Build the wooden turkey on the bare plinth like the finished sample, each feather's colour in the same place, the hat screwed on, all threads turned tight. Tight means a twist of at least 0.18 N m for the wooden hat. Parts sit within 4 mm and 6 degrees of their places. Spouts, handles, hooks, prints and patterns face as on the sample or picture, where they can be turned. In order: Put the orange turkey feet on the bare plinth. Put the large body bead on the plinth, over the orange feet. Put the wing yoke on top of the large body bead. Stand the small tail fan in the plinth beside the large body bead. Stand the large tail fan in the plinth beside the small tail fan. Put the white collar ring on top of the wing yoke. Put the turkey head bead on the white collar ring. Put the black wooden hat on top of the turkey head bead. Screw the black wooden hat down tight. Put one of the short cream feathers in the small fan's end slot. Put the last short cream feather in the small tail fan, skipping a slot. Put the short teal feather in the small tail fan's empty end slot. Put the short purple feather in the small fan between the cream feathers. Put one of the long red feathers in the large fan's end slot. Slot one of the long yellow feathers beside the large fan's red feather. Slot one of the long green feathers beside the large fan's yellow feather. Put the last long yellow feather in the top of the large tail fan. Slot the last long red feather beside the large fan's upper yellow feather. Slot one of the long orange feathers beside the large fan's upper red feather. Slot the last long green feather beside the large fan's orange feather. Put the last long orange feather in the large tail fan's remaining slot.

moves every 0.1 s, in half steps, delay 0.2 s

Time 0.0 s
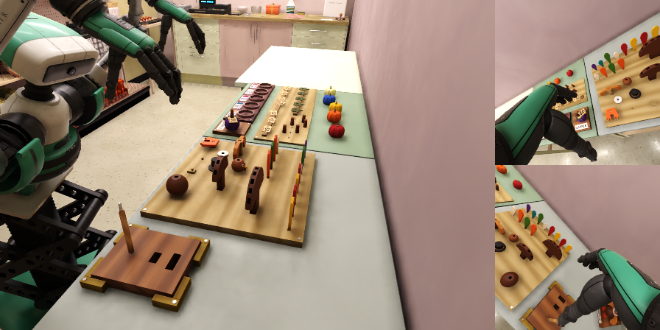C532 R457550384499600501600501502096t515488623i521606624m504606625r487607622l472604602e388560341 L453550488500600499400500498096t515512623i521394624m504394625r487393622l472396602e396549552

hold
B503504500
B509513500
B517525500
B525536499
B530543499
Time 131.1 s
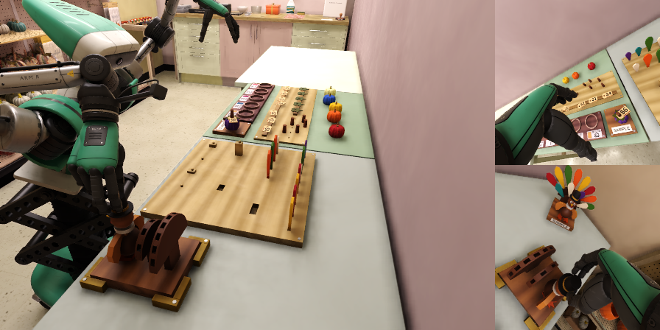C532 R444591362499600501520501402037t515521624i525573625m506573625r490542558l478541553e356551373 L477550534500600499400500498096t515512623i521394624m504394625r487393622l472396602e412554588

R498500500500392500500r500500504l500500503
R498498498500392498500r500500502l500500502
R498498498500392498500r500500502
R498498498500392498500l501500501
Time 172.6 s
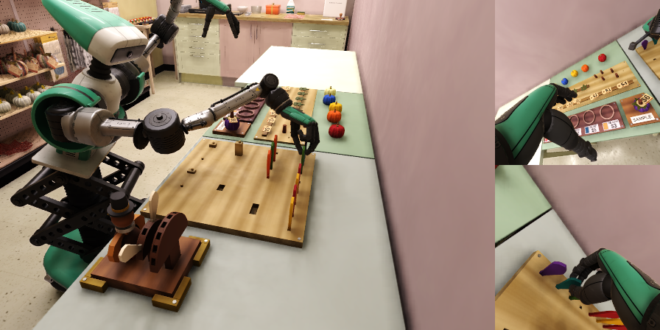C532 R547617456505593463596486478004t515537625i524558625m506556626r490540566l478539560e448592437 L477550558500600499400500499096t515512623i521394624m504394625r487393622l472396602e412554612

Rt501508497i499498499m500496498r500500499l501500499
R498494500t502515495i499496498m500493497r500500497l501500497
R498482500t502519494i498494497m499491496
R498468500t502517494i499493497r500500497l501500497
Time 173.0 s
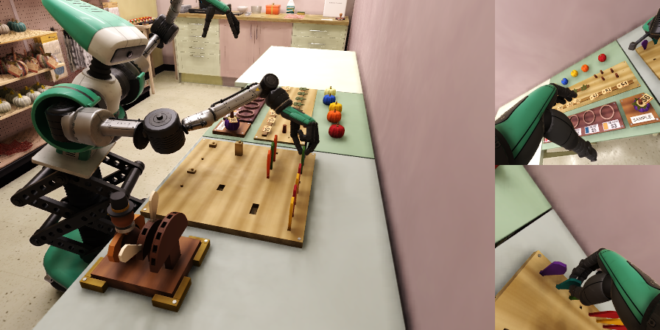C532 R547617456505593463596486478003t515538624i524556626m506555626r490540565l479539559e448592437 L477550558500600499400500499096t515512623i521394624m504394625r487393622l472396602e412554612

R491450493r500500497l501500497
R481436484498500500500t501515494m500491495
R464424471494500502500r500500497l500500498
R451418460490500503500r500501497l500500498e485464459
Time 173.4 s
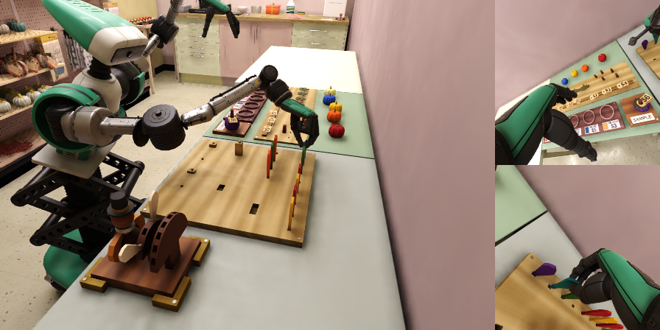C532 R545609455505593463596486478001t516539624i524556625m506555626r490540561l479539555e448590437 L477550558500600499400500499096t515512623i521394624m504394625r487393622l472396602e412554612

R445414455488500505500
R445414455488500505500m499492496r500501498l500501498
R444420453486500505500
R442428451484500505500
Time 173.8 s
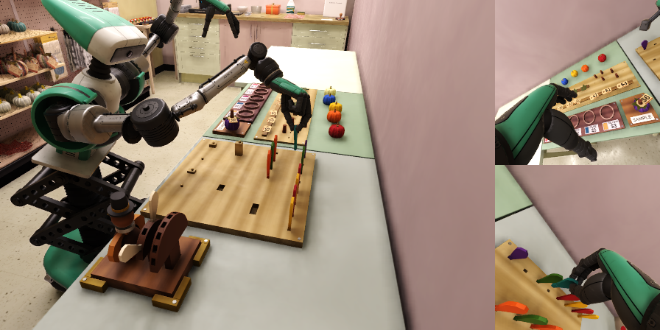C532 R536592447504590456597486479001t516539624i524556625m507554625r490541558l479539553e445583430 L477550558500600499400500499096t515512623i521394624m504394625r487393622l472396602e412554612

R434458447481500507500r500501498l500501499
R426488442479500506500
R423514436477500508500e454514422
R419528431477500508500
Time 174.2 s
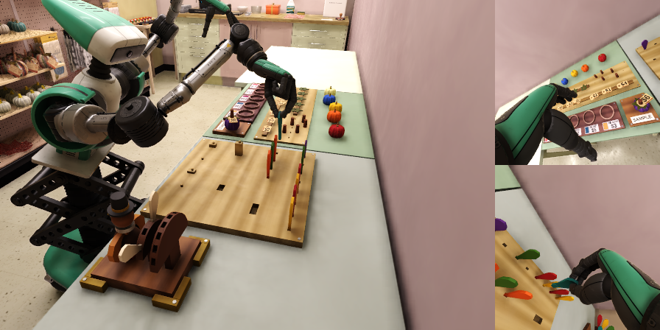C532 R522580436501584445597487482001t516539624i524556625m506554625r490542557l478541552e441579420 L477550558500600499400500499096t515512623i521394624m504394625r487393622l472396602e412554612

R417534431475500508500
R417536433475500510500
R419534433473502510500
R417536433471502510500
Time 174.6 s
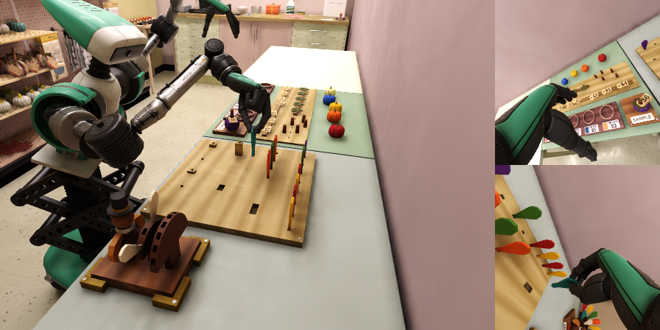C532 R505584421499573431598488485001t516539624i524556625m506554625r490542556l478541551e430583403 L477550558500600499400500499096t515512623i521394624m504394625r487393622l472396602e412554612

R417534433469500512500
R417536433467500511500
R419536433465500511500
R419536433465500511500
